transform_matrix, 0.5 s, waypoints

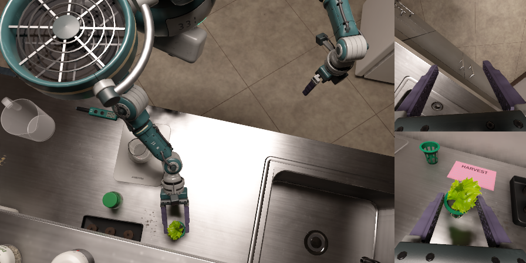R 529 -315 47, 74 -42 -53, -50 -87 0, 56. L 397 295 175, 0 0 -100, 0 100 0, 80. Camera 524 -223 1123, -21 12 -97, 54 84 -1
right matrix: 0.459 -0.498 0.736 0.529 -0.263 -0.867 -0.423 -0.315 0.849 0.001 -0.529 0.047; gripper: 0.056
left matrix: -1.000 0.000 0.000 0.397 0.000 1.000 0.000 0.295 0.000 0.000 -1.000 0.175; gripper: 0.080

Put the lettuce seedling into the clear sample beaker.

right matrix: 0.460 -0.500 0.734 0.529 -0.264 -0.866 -0.425 -0.314 0.848 0.001 -0.530 0.065; gripper: 0.055
